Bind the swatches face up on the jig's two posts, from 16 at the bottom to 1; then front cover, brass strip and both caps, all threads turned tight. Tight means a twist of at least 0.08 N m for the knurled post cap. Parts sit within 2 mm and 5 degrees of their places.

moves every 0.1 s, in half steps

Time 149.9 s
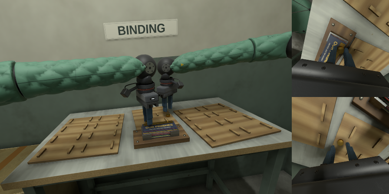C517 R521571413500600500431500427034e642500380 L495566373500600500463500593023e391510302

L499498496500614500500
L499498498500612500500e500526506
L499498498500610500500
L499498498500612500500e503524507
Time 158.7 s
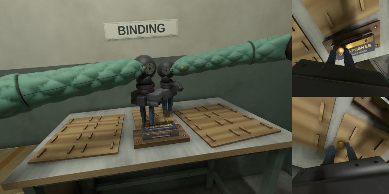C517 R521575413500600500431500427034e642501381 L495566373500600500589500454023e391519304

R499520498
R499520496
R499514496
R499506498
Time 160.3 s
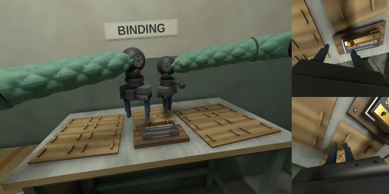C517 R519568404500600500440500420023e643499380 L484559371500600500593500463070e385516297

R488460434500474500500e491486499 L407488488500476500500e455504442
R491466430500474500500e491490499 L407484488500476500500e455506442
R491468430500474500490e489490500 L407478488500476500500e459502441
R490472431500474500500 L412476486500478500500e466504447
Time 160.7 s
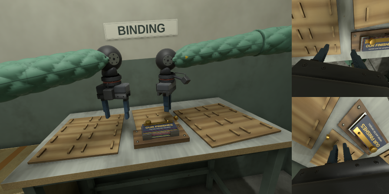C517 R517562390500600501456500410014e643495378 L464556369500600500598500480070e375516283

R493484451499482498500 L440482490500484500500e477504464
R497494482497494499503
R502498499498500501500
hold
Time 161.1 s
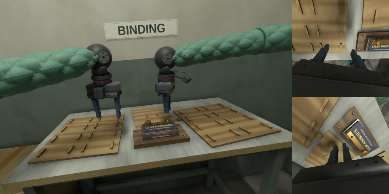C517 R517561386500600500461500408017e642493378 L459555369500600500599500485070e372515278

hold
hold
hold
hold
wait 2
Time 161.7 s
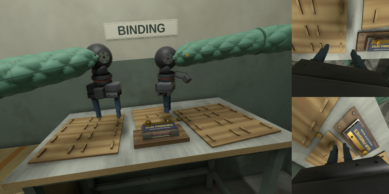C517 R517561386500600500461500408017e643493378 L459555368500600500599500485070e372515278

hold
R505488502 L485494495500494500500
R509482507500504500523 L468490496500490500500
R514488514500522500500 L454484493500484500500
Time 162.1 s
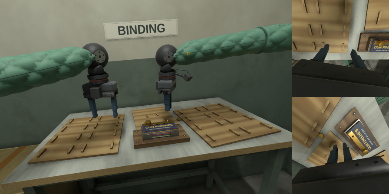C517 R518559387500600500459500409017e644493378 L455554368500600500599500489070e371515276

R517500517500544500500 L447482491500482500500
R521508520500566500500e507500497 L441482492500480500500
R518512519500580500500e506498498 L443482493500480500500
R517514517500586500500e504498499 L454484493500480500500
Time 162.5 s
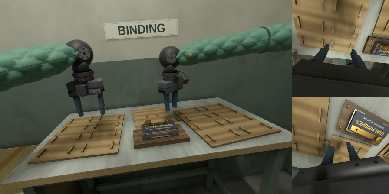C517 R521561391500600500425500434040e647492377 L444551367500600500600500502070e367515269

R519516516500590500500e504500499 L465488494500482500500
R520516518502590499500e502500499 L480492497501488502500
R517516517502588499500e498500501 L490494497501494502500
R517516517501588502500e500502500 L497496497500496500500
